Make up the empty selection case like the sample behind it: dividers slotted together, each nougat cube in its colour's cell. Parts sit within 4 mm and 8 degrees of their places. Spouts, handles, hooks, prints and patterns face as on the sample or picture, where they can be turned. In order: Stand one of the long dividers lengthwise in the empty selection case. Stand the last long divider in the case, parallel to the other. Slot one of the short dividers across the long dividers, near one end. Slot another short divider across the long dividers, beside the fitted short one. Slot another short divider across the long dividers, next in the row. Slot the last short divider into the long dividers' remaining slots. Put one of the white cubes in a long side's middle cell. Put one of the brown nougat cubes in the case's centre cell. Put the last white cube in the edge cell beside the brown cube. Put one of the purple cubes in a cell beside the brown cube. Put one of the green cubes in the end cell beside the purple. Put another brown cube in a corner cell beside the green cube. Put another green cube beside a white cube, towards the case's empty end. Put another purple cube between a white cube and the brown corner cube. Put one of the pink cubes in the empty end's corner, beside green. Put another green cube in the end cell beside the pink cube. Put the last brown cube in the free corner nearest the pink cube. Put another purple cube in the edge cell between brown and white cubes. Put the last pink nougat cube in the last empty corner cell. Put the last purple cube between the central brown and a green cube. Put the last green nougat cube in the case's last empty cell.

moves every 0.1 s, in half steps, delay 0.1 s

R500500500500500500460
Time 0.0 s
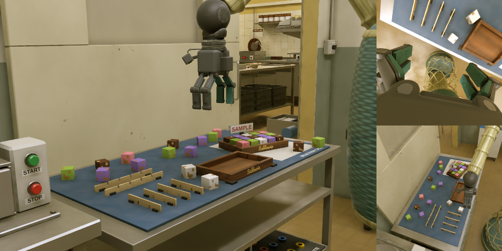C511 R516540524500600500554500584112e602418580

R493504505500498500460
R484510512500494500460
R470520522500484500460
R454530535500476500460
R444536540500468500470e452546543
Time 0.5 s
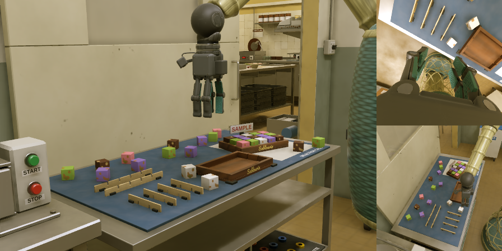C511 R512543527500600500546500589057e598421582

R444538540500464500500e451552549
R444536540500460500500e454552548
R445534539502456501500e456554544
R445536539501454503500
R444538540499452502500
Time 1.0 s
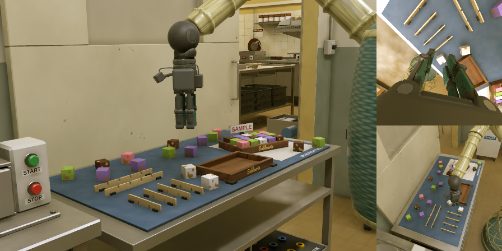C511 R496553538501600500510500599030e585435595

R442538544500448500500
R440542545502444501500
R433556548501438503500e454582543
R428574554502430501500e449600545
R431586552500434500500e450600534
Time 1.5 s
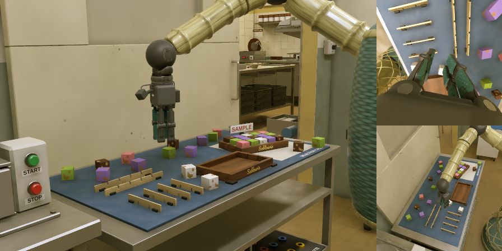C511 R479566551500600500457500590030e573454607

R445590539499446502500e457588525
R464578524501460503500e467568514
R482562513501476503500e478546507
R493542505501488503500e487526502
R498524499e493512501
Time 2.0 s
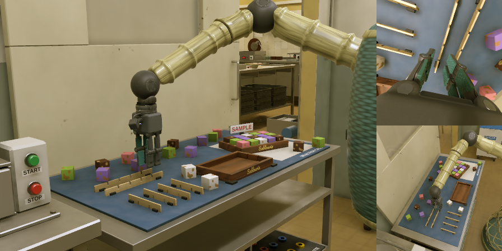C511 R467587560501600499426501567030e562477613

R501510498
hold
hold
hold
hold
R498510499
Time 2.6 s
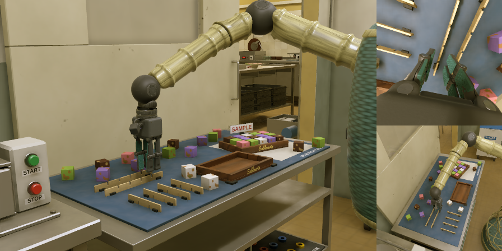C511 R467589560500600500425500566030e561478613

R500520500
R500530500
R499532502
R500526500
R500514500500502500500
